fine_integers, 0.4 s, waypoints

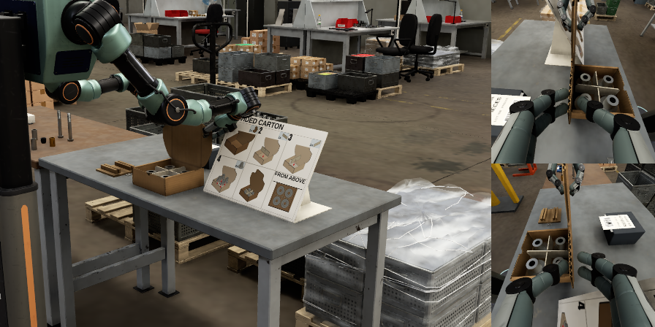R 584 -121 1016, 0 79 -62, 100 -1 -1, 12, tips 0 -15 145, 12 14 146, -12 14 146. L 576 121 1016, 2 -79 -62, -100 -2 0, 11, tips 0 14 145, 12 -14 146, -12 -13 146. Base. Camera -912 -1760 1548, 69 67 -28, 70 -71 1
58369,-12073,101588,-16891,-16640,-8094,1190,0,-1514,14485,1151,1389,14622,-1152,1382,14630,57636,12095,101565,17024,-16587,8267,1065,0,1427,14453,1152,-1352,14611,-1152,-1344,14609,0,0,0

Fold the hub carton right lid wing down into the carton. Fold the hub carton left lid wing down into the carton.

58387,-12073,101618,-16897,-16641,-8093,299,0,-1117,14562,1152,925,14699,-1151,886,14709,57641,12143,101586,17028,-16588,8265,86,0,966,14618,1152,-656,14686,-1151,-653,14686,10,-5,5
